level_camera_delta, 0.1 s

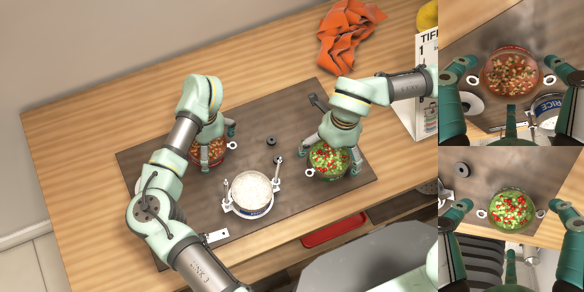R 239 1109 519, 0 100 -1, 99 0 13, 129, tips 0 -73 147, 63 36 147, -63 36 146. L -59 1154 557, 0 100 0, 89 0 46, 116, tips 0 66 147, 57 -33 147, -57 -33 147. Base. Camera 1205, -2 90 43, 100 3 0

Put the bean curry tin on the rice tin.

R500500500500500500501t500499500i500500500m500500500 L500508501500500500494t500497500i498502500m503502500 B500500500
